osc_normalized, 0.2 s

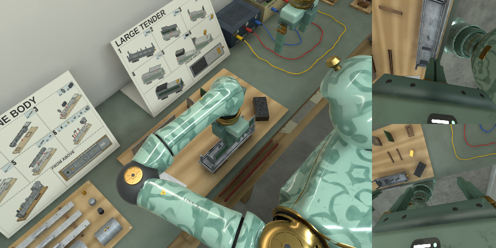R 415 -280 280, 0 0 -100, 0 -100 0, 110. L 369 38 131, -7 -4 -100, -100 -2 7, 2. Base. Camera 88 438 948, 42 -36 -83, -70 -71 -4

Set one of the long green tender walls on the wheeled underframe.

[0.000, 0.000, 0.000, 0.000, 0.000, 0.000, -1.00, 0.002, 0.002, -0.037, 0.000, -0.009, -0.007, 1.00, 0.000, 0.000, 0.000]
